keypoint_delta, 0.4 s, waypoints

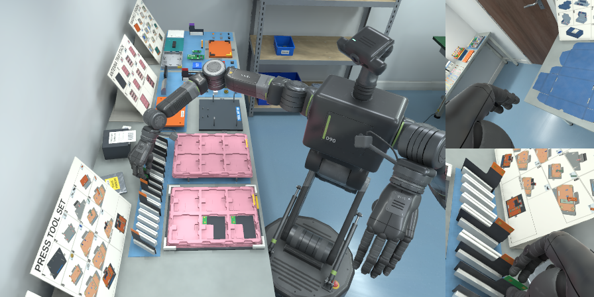R -266 1009 950, 0 100 -1, -52 -1 -86, 12, tips 15 34 124, 23 60 126, 6 60 125, -10 40 66, -21 39 59. L 316 608 395, 0 100 0, 53 0 85, 96, tips 15 12 123, 21 -106 124, 4 -106 125, -13 -107 122, -28 -104 102. Base. Camera 1095, 3 67 74, 100 -4 0

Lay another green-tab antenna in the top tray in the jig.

R501502499496499493505500509t500504500i500494500m500495500r500500500l500500500 L500500500 B500500500
